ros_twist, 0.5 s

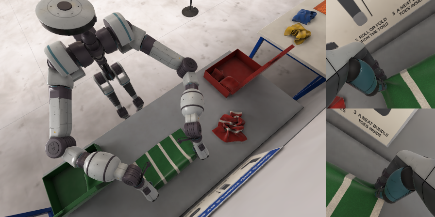R 902 -196 903, -1 0 -100, 100 0 -1, 0, tips 21 44 154, 30 62 155, 7 63 154. L 902 172 905, -1 0 -100, -100 -1 1, 0, tips 21 -41 154, 30 -61 154, 7 -62 155. Base. Camera 942 -53 1988, -38 20 -90, 58 81 -7

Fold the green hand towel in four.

right_twist: {linear: {x: 0.085, y: 0.001, z: -0.020}, angular: {x: 0.00, y: 0.00, z: 0.00}}
right_gripper: {position: 0.000}
right_thumb: {thumb_x: 0.000, thumb_y: 0.000, thumb_z: 0.000}
right_index: {index_x: 0.000, index_y: 0.000, index_z: 0.000}
right_middle: {middle_x: 0.000, middle_y: 0.000, middle_z: 0.000}
left_twist: {linear: {x: 0.085, y: 0.000, z: -0.018}, angular: {x: 0.00, y: 0.00, z: 0.00}}
left_gripper: {position: 0.000}
left_thumb: {thumb_x: 0.000, thumb_y: 0.000, thumb_z: 0.000}
left_index: {index_x: 0.000, index_y: 0.000, index_z: 0.000}
left_middle: {middle_x: 0.000, middle_y: 0.000, middle_z: 0.000}
cmd_vel: {linear: {x: 0.000, y: 0.000}, angular: {z: 0.000}}
